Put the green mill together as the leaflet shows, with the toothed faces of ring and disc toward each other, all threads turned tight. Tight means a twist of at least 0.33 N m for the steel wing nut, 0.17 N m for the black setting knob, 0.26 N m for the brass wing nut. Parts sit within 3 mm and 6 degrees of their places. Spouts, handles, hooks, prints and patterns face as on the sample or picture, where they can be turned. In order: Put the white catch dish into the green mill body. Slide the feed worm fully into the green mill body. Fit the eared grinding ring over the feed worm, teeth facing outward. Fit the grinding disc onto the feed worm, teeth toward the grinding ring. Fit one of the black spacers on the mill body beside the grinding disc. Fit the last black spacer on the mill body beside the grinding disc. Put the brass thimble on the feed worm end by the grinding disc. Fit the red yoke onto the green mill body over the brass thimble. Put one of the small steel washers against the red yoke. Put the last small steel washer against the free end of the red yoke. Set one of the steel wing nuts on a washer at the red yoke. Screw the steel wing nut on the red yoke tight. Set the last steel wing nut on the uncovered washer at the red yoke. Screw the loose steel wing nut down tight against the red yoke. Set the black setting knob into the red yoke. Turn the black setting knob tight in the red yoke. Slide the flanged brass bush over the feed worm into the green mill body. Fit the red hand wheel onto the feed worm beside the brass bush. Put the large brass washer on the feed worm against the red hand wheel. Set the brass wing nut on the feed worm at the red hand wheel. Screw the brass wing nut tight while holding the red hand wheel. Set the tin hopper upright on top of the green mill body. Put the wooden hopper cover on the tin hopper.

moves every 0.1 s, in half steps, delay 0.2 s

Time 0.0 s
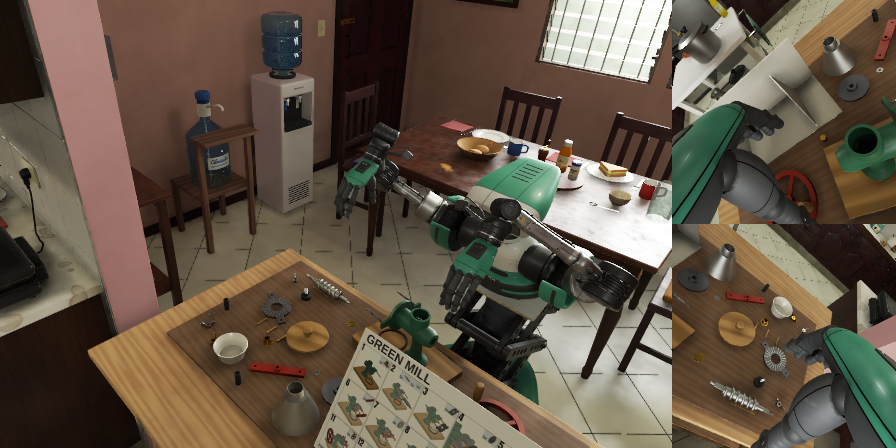C531 R524671559500600501427500432096t515488623i521606624m504606625r487607622l472604602e548682637 L580679472500600500572500569096t515512623i521394624m504394625r487393622l472396602e671674476

hold
L506500494
L519506469
L541516436
R502498500 L560524415e552544466
L564526419e551546468
L545518444
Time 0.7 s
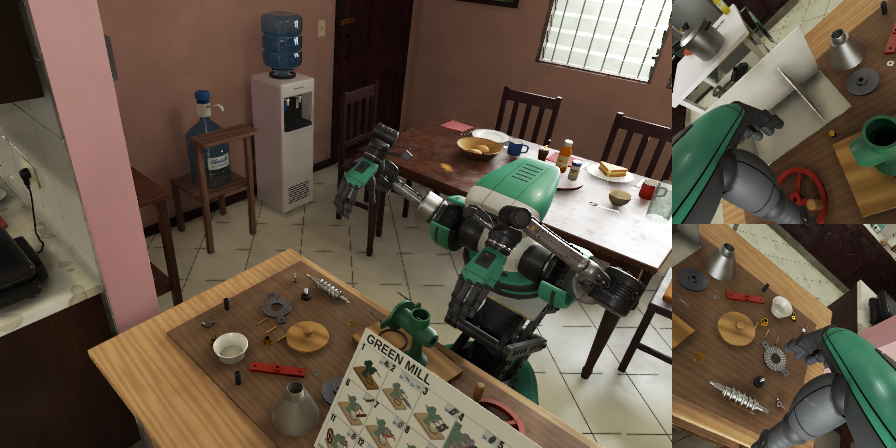C531 R524671559500600501427500432096t515488623i521606624m504606625r487607622l472604602e548682637 L587682461499600500572500569096t515512623i521394624m504394625r487393622l472396602e677679471

L519506477
hold
hold
hold
hold
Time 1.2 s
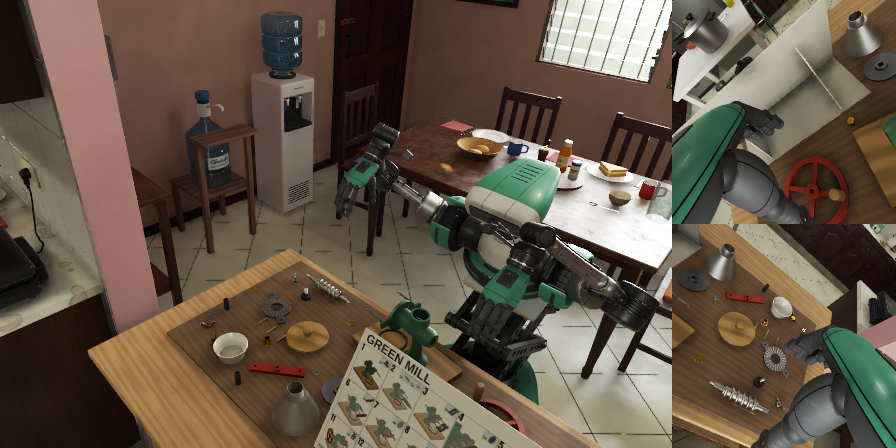C531 R524671559500600501427500432096t515488623i521606624m504606625r487607622l472604602e548682637 L593684454500600500572500569096t515512623i521394624m504394625r487393622l472396602e682683469

R502500498498500498500
R506502494496500496500
R510506490494500490500
R515508483489500484500
R523510477487500479500e498504504
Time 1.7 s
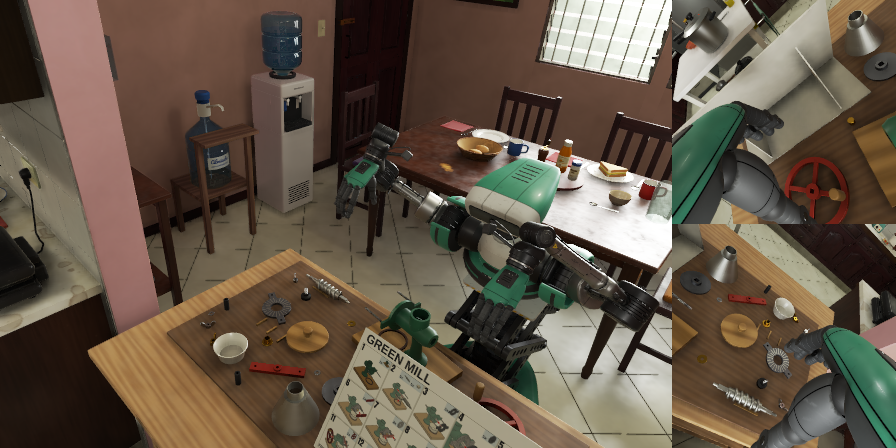C531 R526672557504600497427501432096t515488623i521606624m504606625r487607622l472604602e547682637 L593684454500600500572500569096t515512623i521394624m504394625r487393622l472396602e682683469

R529512471483500473500e498504504
R534510466480502467500e498508506
R540512464478502459500e496514506
R546506462476504451500e496514506
R552500462475506443500e494520508
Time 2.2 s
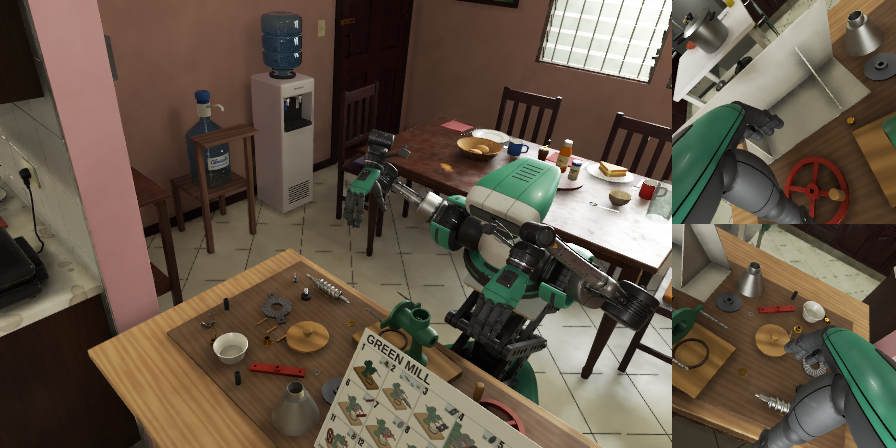C531 R536675548533593481428511431096t515488623i521606624m504606625r487607622l472604602e547684638 L593685454500600500572500569096t515512623i521394624m504394625r487393622l472396602e682683469

R556494463475508435500e494516506
R558484465477510427500e497518512
R555474467480512417500e494522508
R551462472482514409500e494522508
R541452476485514401500e494524510
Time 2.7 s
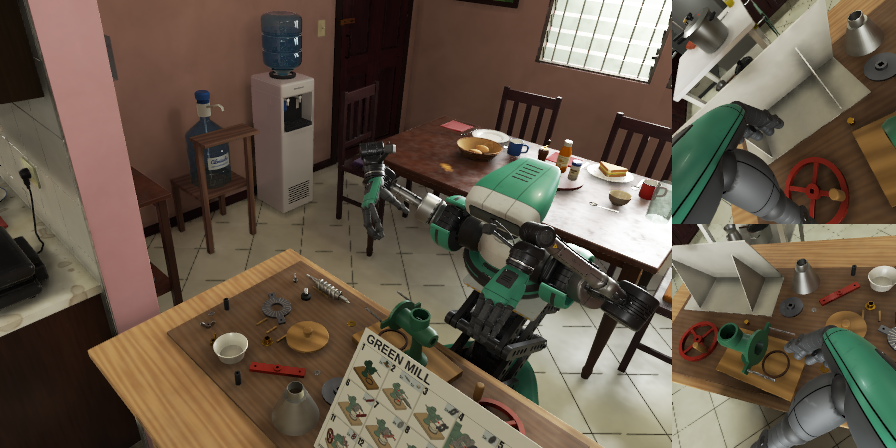C531 R550671539573557463437537432096t515488623i521606624m504606625r487607622l472604602e545689640 L593684454500600500572500569096t515512623i521394624m504394625r487393622l472396602e682683469

R529442481491514392500e497524512
R513434485496514382500e497524512
R492432490502512376500e499526516
R468432494508510369500
R444440497514506363500
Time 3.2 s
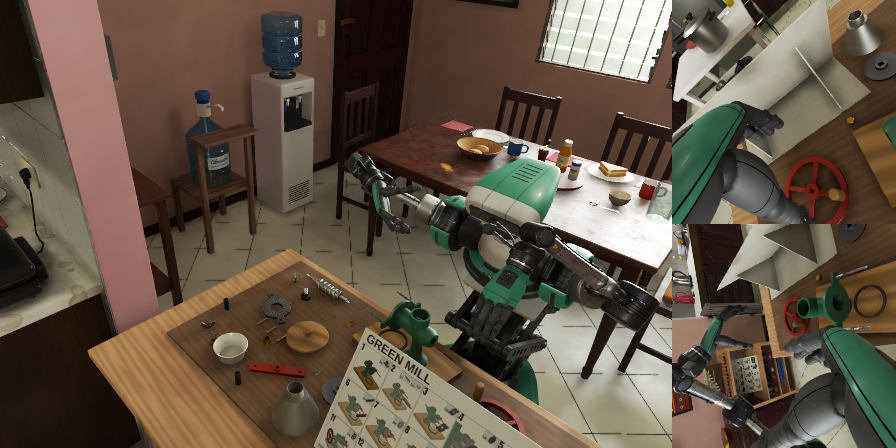C531 R557653533582472450486575435096t515488623i521606624m504606625r487607622l472604602e545695643 L593684454500600500572500569096t515512623i521394624m504394625r487393622l472396602e682682469

R424448498517500357500
R404466498519496353500e503526518
R390490499519492351500e505522520
R380514502521486347500e505524520
R376540502519482345500e505526518
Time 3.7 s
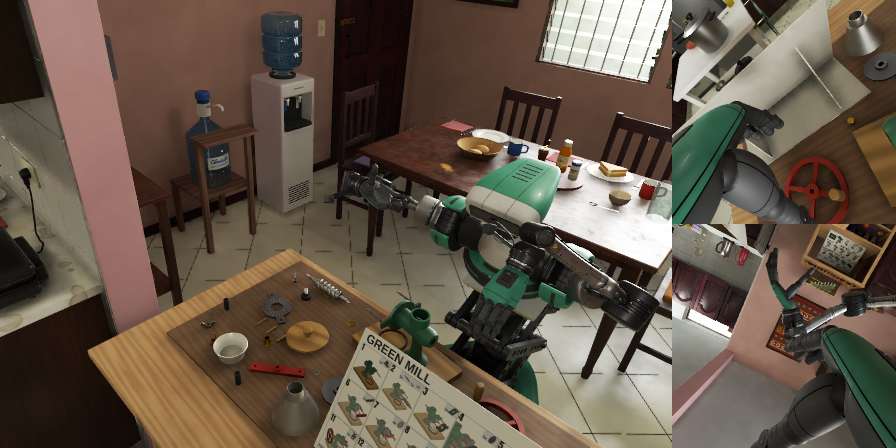C531 R530640532493423437579535449096t515488623i521606624m504606625r487607622l472604602e545701646 L593684454500600500572500569096t515512623i521394624m504394625r487393622l472396602e682682469

R378566500517478343500e507524520
R393566491511484357500e504516510
R423534476511502393500e496498490
R454510458519514427500e491484472
R478504451525516445500
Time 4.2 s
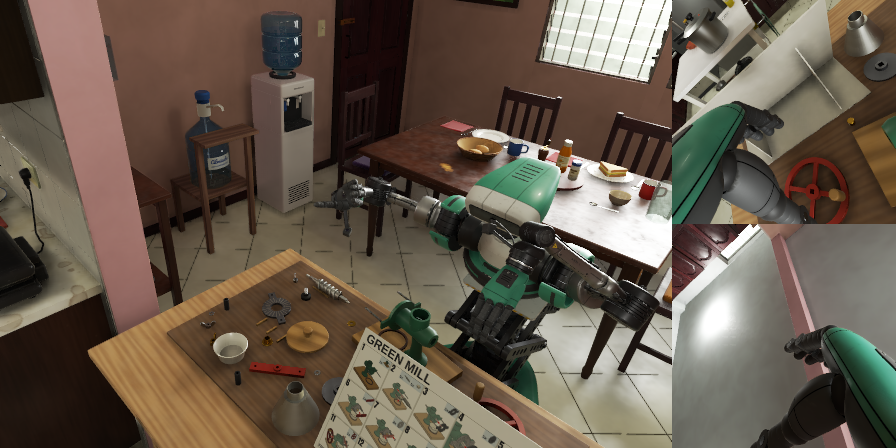C531 R502653529438475426573446458096t515488623i521606624m504606625r487607622l472604602e545705649 L593684454500600500572500569096t515512623i521394624m504394625r487393622l472396602e682682469

R494516454532512448500
R506526462536508450500
R515536471538506454500e493474468
R523546477542504458500
R516564491542504456500
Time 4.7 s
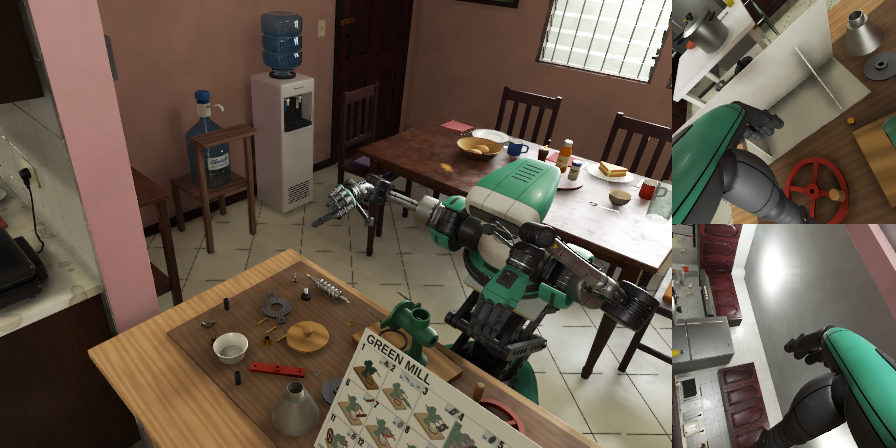C531 R500661518431528433538435434096t515488623i521606624m504606625r487607622l472604602e543698640 L593684454500600500572500569096t515512623i521394624m504394625r487393622l472396602e682682469

R493586516542510450500
R478604537541514444500
R480602547541516444500
R492592550538514448500
R504578550536512452500
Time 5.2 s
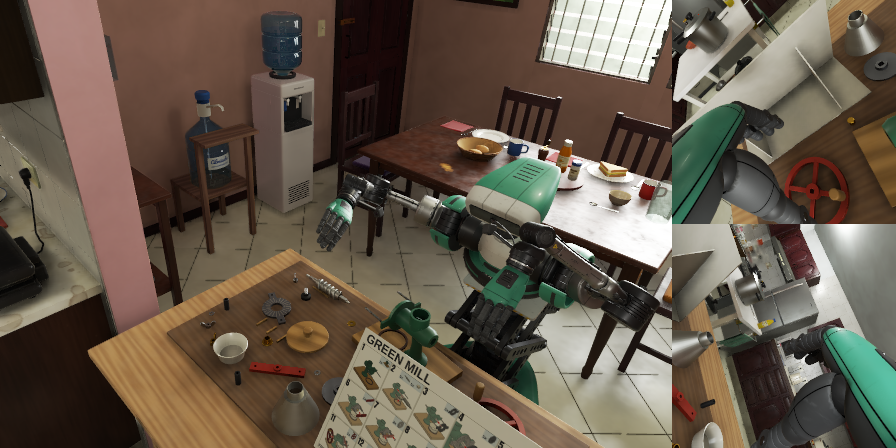C531 R499685523451576458505454411096t515488623i521606624m504606625r487607622l472604602e542697637 L593684454500600500572500569096t515512623i521394624m504394625r487393622l472396602e682682469

R510568548532510456500
R514556545530508461500
R516548543526506465500e502494500
R516536539523504471500
R516528535519504475500
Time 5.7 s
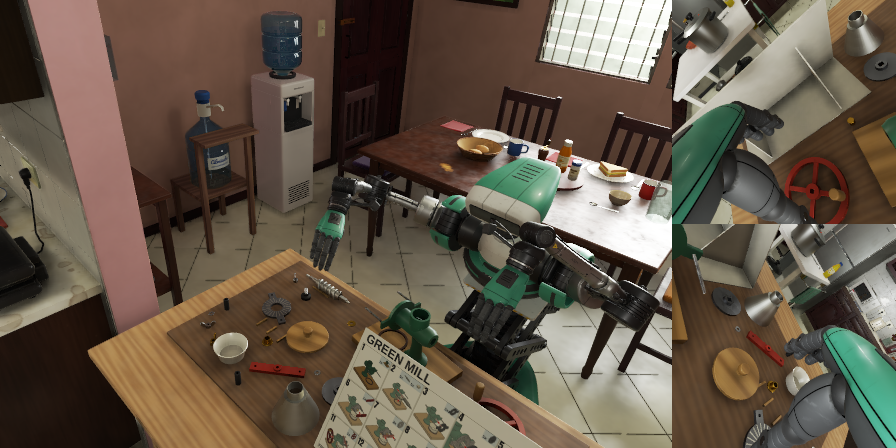C531 R503705537485598488484485402096t515488623i521606624m504606625r487607622l472604602e542697637 L593685454500600500572500569096t515512623i521394624m504394625r487393622l472396602e682683469

R515520527517504479500
R513514521513502483500
R509510516510500490500
R504506510506500494500
hold
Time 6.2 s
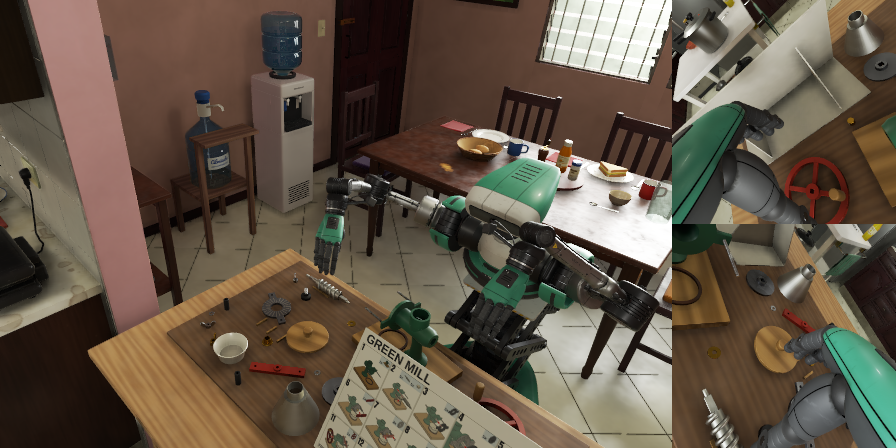C531 R507709544499600499481499402096t515488623i521606624m504606625r487607622l472604602e542697637 L593684454500600500572500569096t515512623i521394624m504394625r487393622l472396602e682683469

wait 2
R500496500 L502496500
R502488502e500498500 L502488502e494500498
R502476502e500494498 L502478504e492494498
R502466504498500502500e502484498 L504468504498500500500e492484502
R502462504e504474498 L504462504e494476506
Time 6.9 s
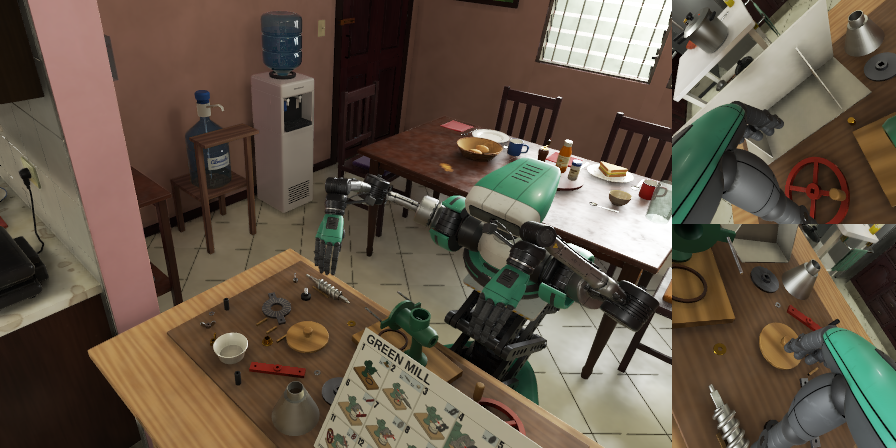C531 R507707544500600500481500402096t515488623i521606624m504606625r487607622l472604602e542696636 L593682454500600500572500569096t515512623i521394624m504394625r487393622l472396602e681682468

R502456502e504470494 L502456502e490472506
R500444500e506460492 L500444502500500502500e492460510
R502444502e508456492 L502444502e495456512
R502452502e508458496 L502452500e497458512
R500464500e508464498 L500464500e498464510
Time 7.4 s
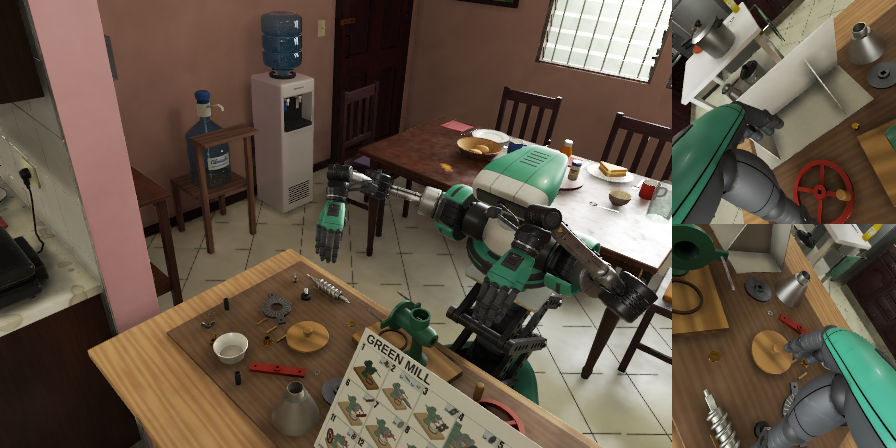C531 R507696545500600499481499402096t515488623i521606624m504606625r487607622l472604602e543687635 L594671455499600499572501569096t515512623i521394624m504394625r487393622l472396602e679673471

R498468500e506468498 L498466498e498468508
R500460500e508462498 L500460500e498462510
R502460500e508460498 L502462502e500462510
R502468500e508466498 L502468502e500468508
R500460500e508464496 L500460500e498462510
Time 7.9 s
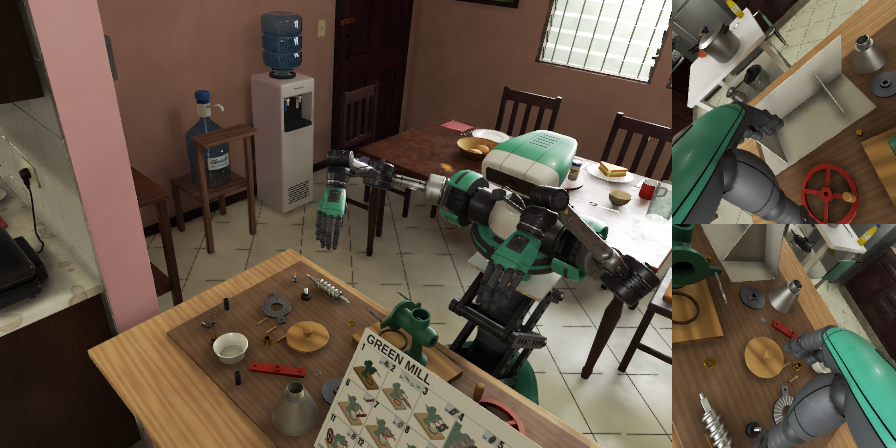C531 R508684545499600499481499402096t515488623i521606624m504606625r487607622l472604602e545677634 L594659455499600499572501569096t515512623i521394624m504394625r487393622l472396602e679664474

R500456500e510458496 L498456500e499456512
R500456500e510456496 L500456500e499456512
R500456500e510456496 L500456500e497458512
R500458500e508458496 L500458498e498460510
R498460500e508462496 L498462500e498460510
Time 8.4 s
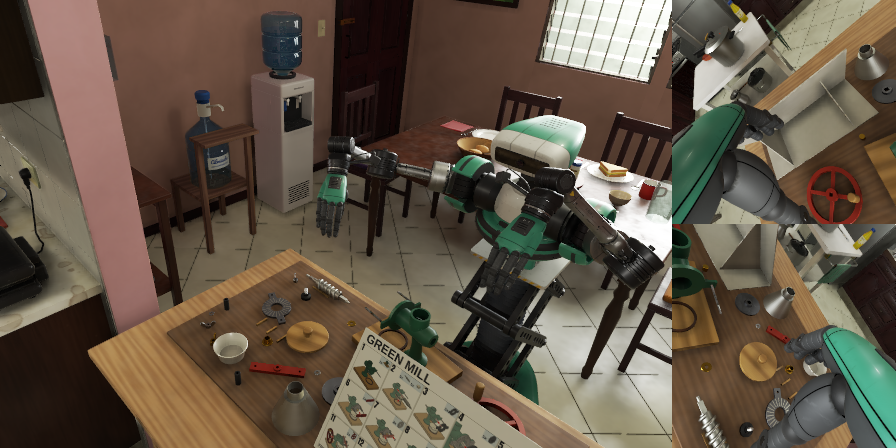C531 R508674545500600499481499402096t515488623i521606624m504606625r487607622l472604602e547666632 L594649455499600499572501569096t515512623i521394624m504394625r487393622l472396602e678653477

R500462498e508464494 L498460500e498460510
R500460500e508460494 L500460500e496460510
R500456500e508456496 L500456500e498456510
R500456500e508458492 L500458500e496458510
R500458500e508460492 L500458500e494460510
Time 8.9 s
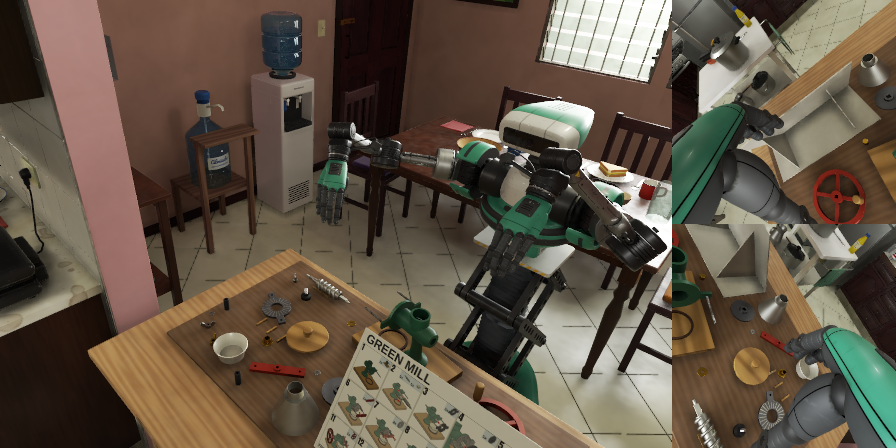C531 R507663545500600499481499402096t515488623i521606624m504606625r487607622l472604602e549656630 L594638455499600499572501569096t515512623i521394624m504394625r487393622l472396602e678642480

R498456500e508458492 L500456498e494458510
R500456498e508458492 L500456498e494458510
R500458500e508460492 L500456500e494458510
R500458500e508462492 L500458500e494458508
R498454500e508460490 L498456500e492458510
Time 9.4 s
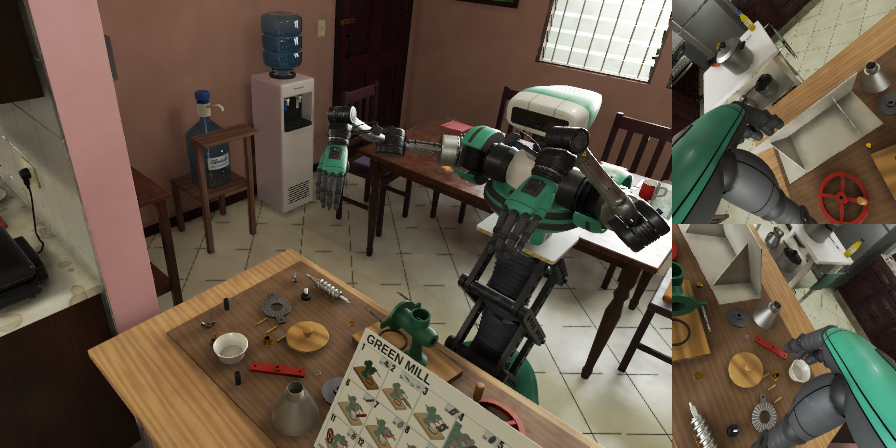C531 R507652544500600500481499402096t515488623i521606624m504606625r487607622l472604602e551645628 L594627454499600499572501569096t515512623i521394624m504394625r487393622l472396602e676632482

R500460498e506464490 L498460498502500498500e490464510
R500466498e506468490 L498466498e492468508
R498470500e506468494 L498470500e498470504
R500478500 L500480500e498482502
R502488500 L500488500e494494502
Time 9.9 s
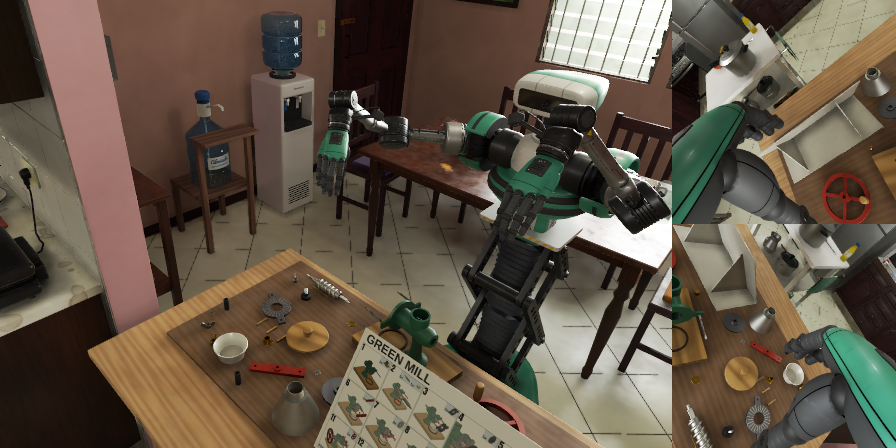C531 R507642544500600500481500402096t515488623i521606624m504606625r487607622l472604602e553636626 L593617454500600500572500569096t515512623i521394624m504394625r487393622l472396602e674622485

R500498500502500500500e501508488 Le492504502
Re501508488
hold
hold
hold
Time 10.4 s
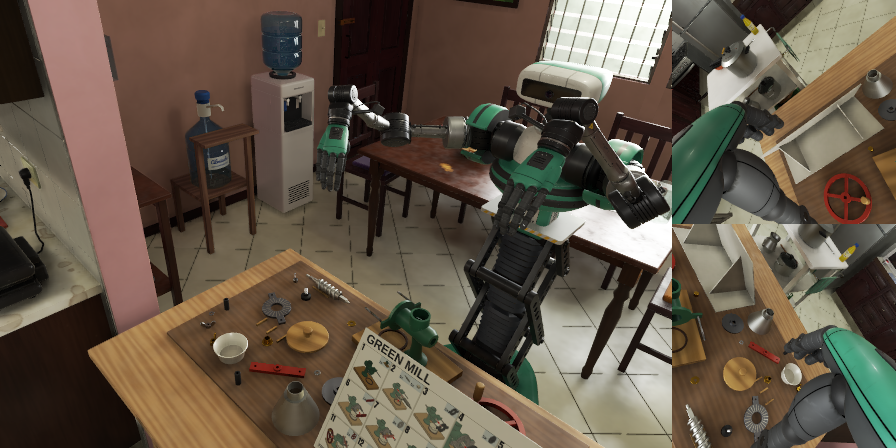C531 R507641544500600500481500402096t515488623i521606624m504606625r487607622l472604602e553636625 L593616454500600500572500569096t515512623i521394624m504394625r487393622l472396602e674622485

hold
B504502500
B510504501
B516507501
B521509502
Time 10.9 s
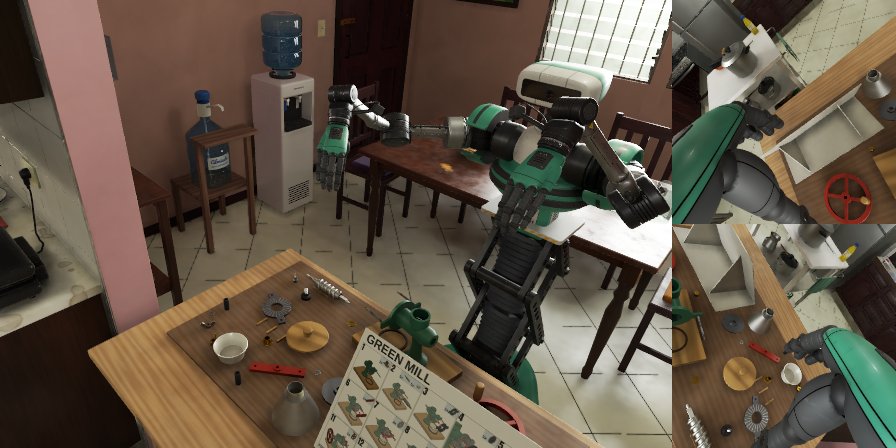C531 R507640544500600500481500402096t515488623i521606624m504606625r487607622l472604602e552636623 L593615454500600500572500569096t515512623i521394624m504394625r487393622l472396602e673621483

B526512502
B531513503
B534515503
B536515503
B537516503
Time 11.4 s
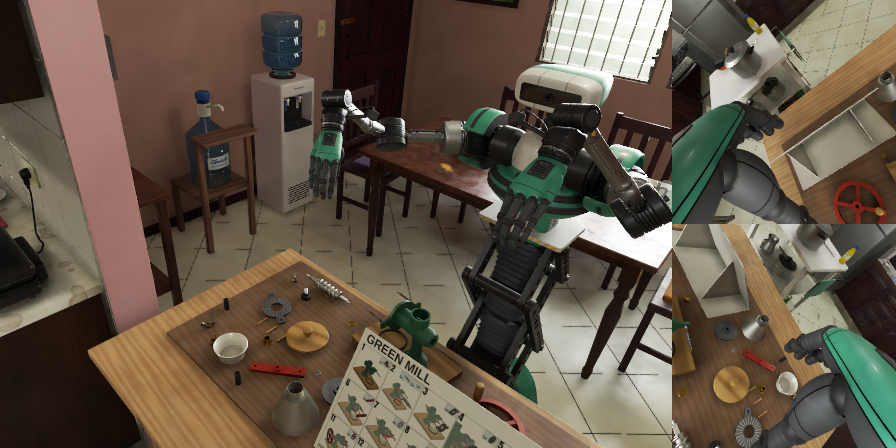C531 R501640529500600500482500402096t515488623i521606624m504606625r487607622l472604602e546636608 L589615440500600500571500570096t515512623i521394624m504394625r487393622l472396602e668621469

B538516503
B537516503
B535515502
B532514502
B528512502
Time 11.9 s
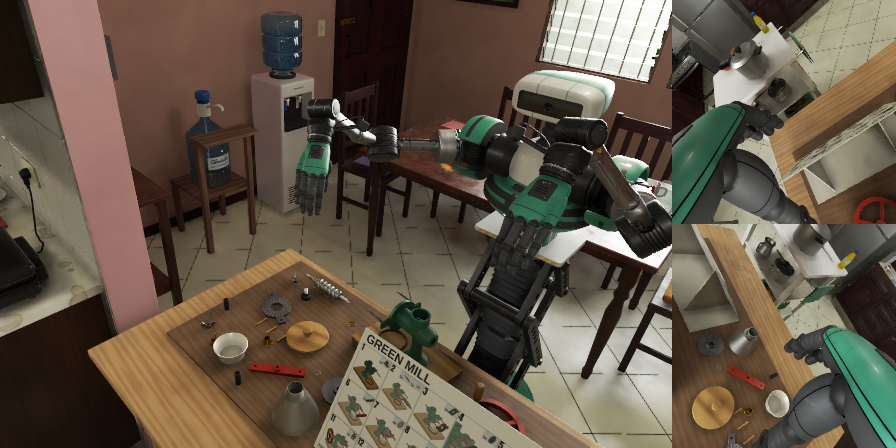C531 R493640506500600500483500401096t515488623i521606624m504606625r487607622l472604602e538636587 L581616417500600500571500571096t515512623i521394624m504394625r487393622l472396602e661621450

B523510502
B518508502
B513506501
hold
hold
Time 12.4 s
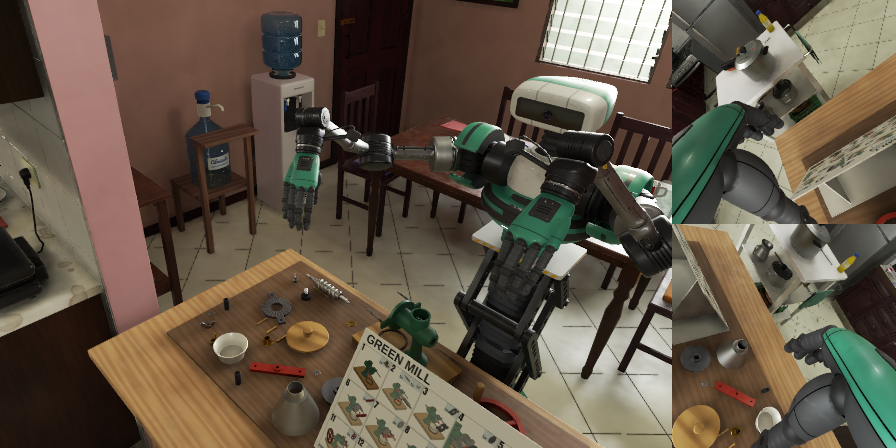C531 R489641494500600500483500401096t515488623i521606624m504606625r487607622l472604602e533636575 L578616406500600500570499571096t515512623i521394624m504394625r487393622l472396602e657621439

hold
hold
hold
hold
L498510496504492500500
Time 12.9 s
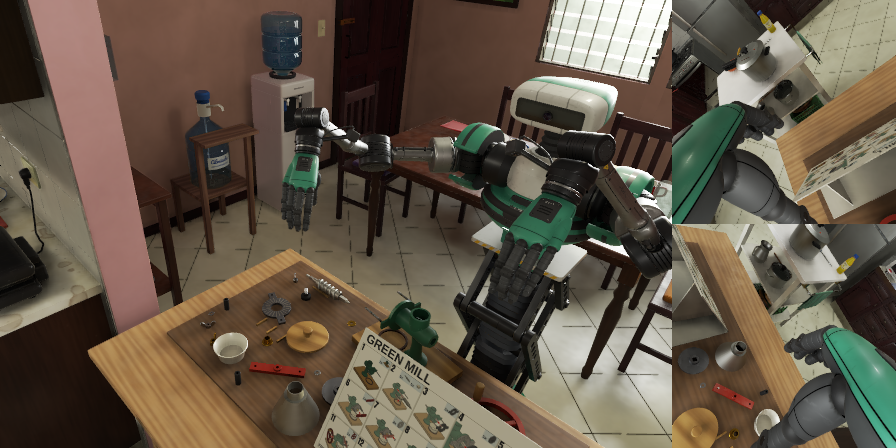C531 R489640494500600500483500401096t515488623i521606624m504606625r487607622l472604602e533636575 L578615406500600500570500571096t515512623i521394624m504394625r487393622l472396602e657621439

L496518498508482500500
L496524500510474500500
L494528500512468499500
L494534498514464499500
L494536496516464499500
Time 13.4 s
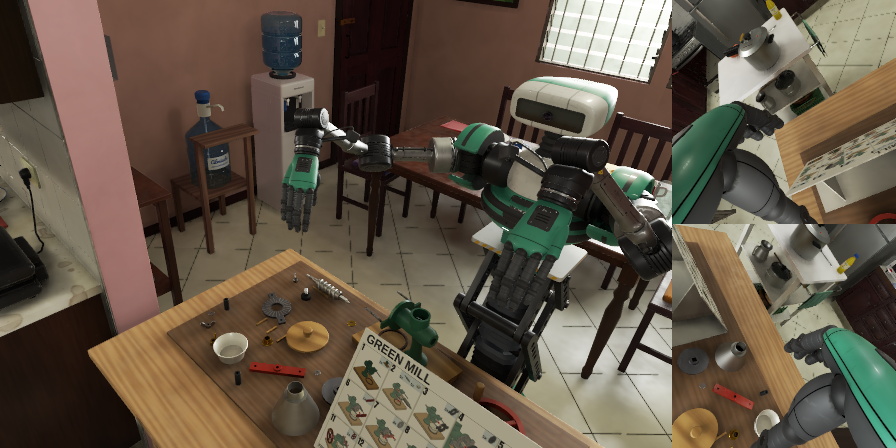C531 R489640493500600500483500401096t515488623i521606624m504606625r487607622l472604602e533636575 L577619405500600506560496580096t515512623i521394624m504394625r487393622l472396602e655623439

L494536496516464499500
L494534498516464499500
L494534500514466499500
L496534498514466499500
L496536498514464497500
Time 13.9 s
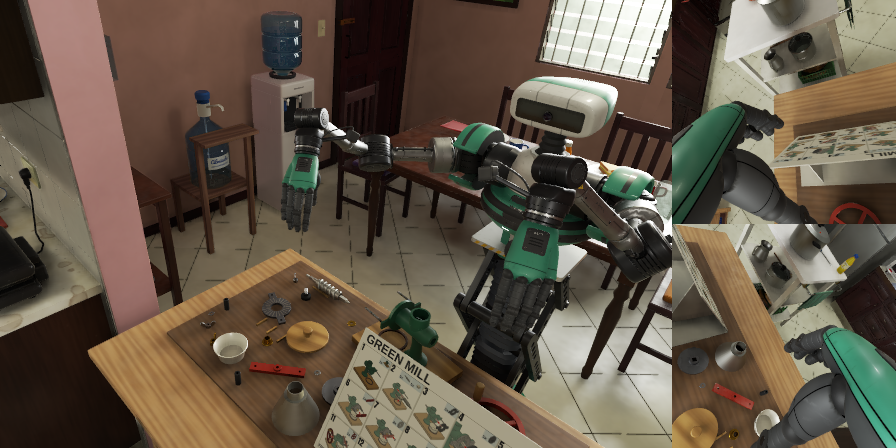C531 R489640493500600500483500401096t515488623i521606624m504606625r487607622l472604602e533636575 L575628405496598519531483593096t515512623i521394624m504394625r487393622l472396602e651625440

L494536498516464497500
L494536498516464499500
L494534498514464499500
L496534498514464499500
L496534500514466499500
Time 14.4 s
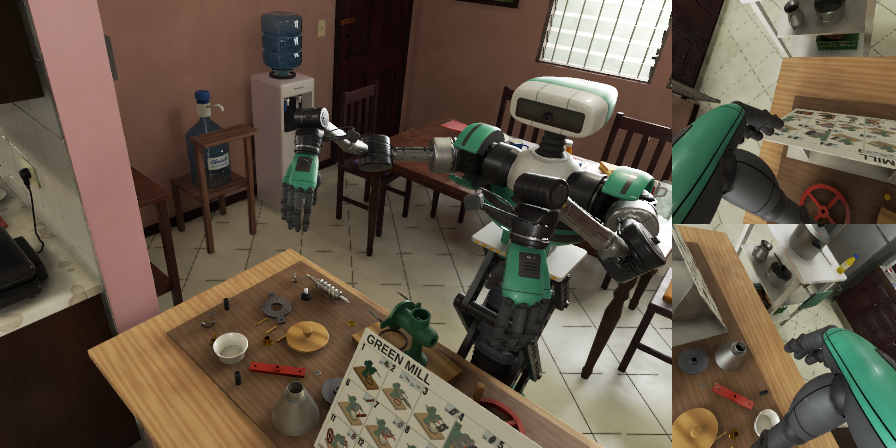C531 R489640493500600500483500401096t515488623i521606624m504606625r487607622l472604602e533636575 L573638405489595530500470595096t515512623i521394624m504394625r487393622l472396602e647628442

L496536498516464499500
L496536498516464499500
L496536500514466499500
L496534500514468499500
L496528498512472499500
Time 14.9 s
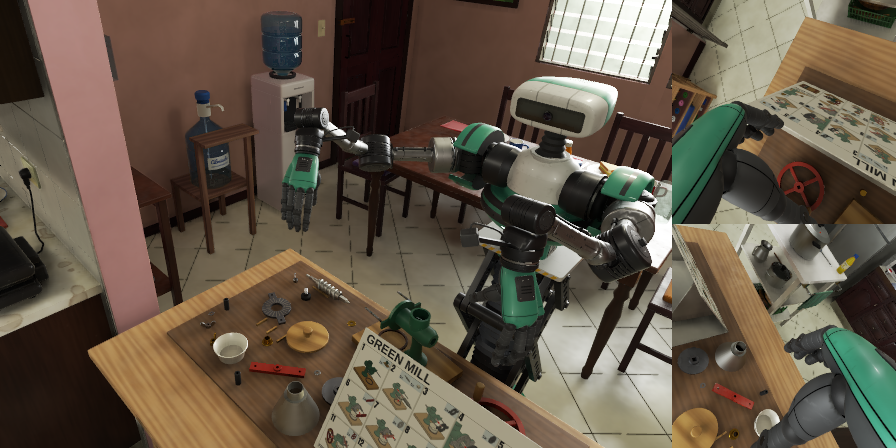C531 R489640493500600500483500401096t515488623i521606624m504606625r487607622l472604602e533636575 L572647405478590538471457585096t515512623i521394624m504394625r487393622l472396602e643630445

L498520498510476500500
L498510500
hold
hold
L502500500
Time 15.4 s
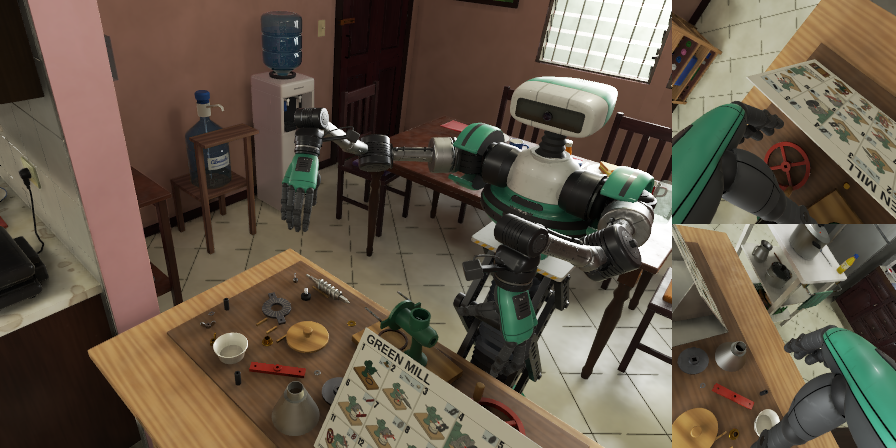C531 R489640493500600500483500401096t515488623i521606624m504606625r487607622l472604602e533636575 L570653405471587540455451574096t515512623i521394624m504394625r487393622l472396602e640630446

hold
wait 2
Rr500499500
Ri501500500m501500500r500480501l501492504
Ri502500500m502500500r501448487l503463506
Ri502500500r502438457l507439486
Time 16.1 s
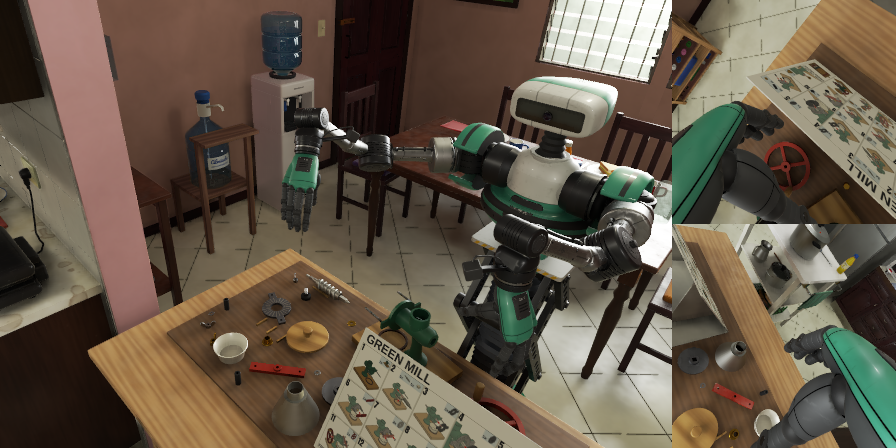C531 R489640493500600500483500401096t515488623i521606624m504606625r487605622l472604602e533636575 L571653405471587540455451574096t515512623i521394624m504394625r487393622l472396602e640631446

Rr502459447l506447460
Rr502486461l505474456
Rr501498488l501496474
Rr500500498l500500492
Rr500500498l500500498 L502498498500498500500
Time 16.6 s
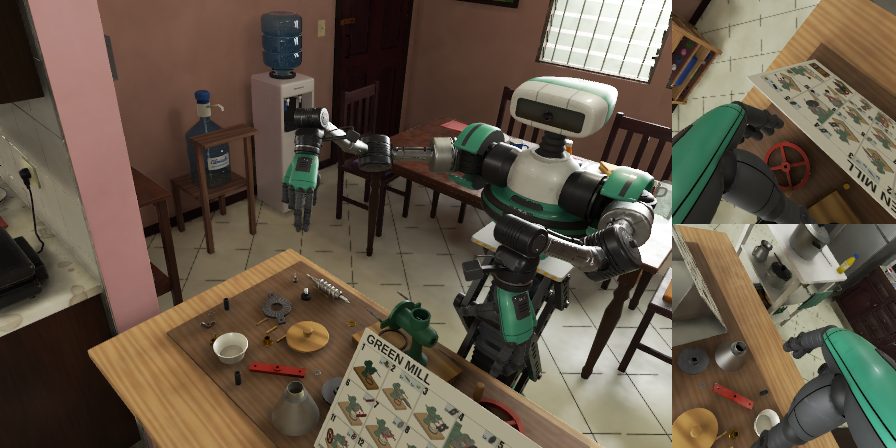C531 R489640493500600500483500401096t515488623i523606624m506606625r490540569l479539565e533636575 L571653405471587540455451574096t515512623i521394624m504394625r487393622l472396602e640631446

Rr500500498l500500498 L515498487500494500500e514494489
Rr500500498 L535498474500492500500e531500479
Rr500500498l500500498 L556498457500488500500e545502470
Rl500500498 L569500445500484500500e553498468
L579500438500480500500e553498468
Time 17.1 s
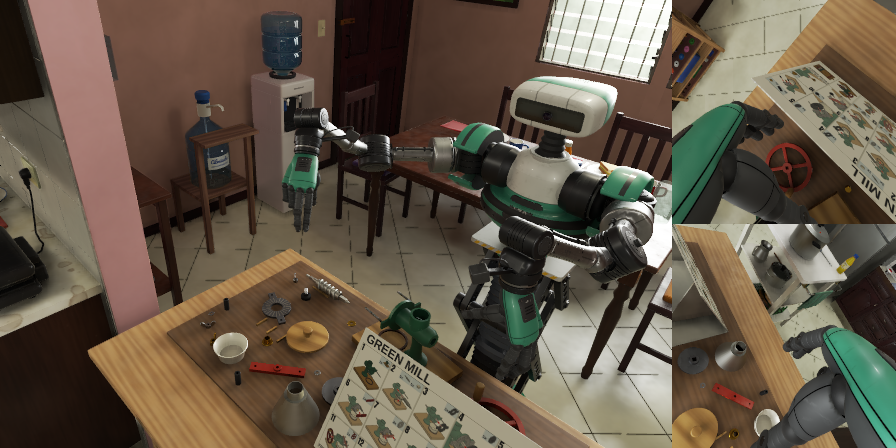C531 R489640494500600500483500401096t515488623i523606624m506606625r490540567l479539562e533635575 L575653401469587539452451573096t515512623i521394624m504394625r487393622l472396602e646630443

L581498436500480500500e553498474
L583500436500480500500
L581500436500480500500
L579500438500480500500
L575498440500482500500
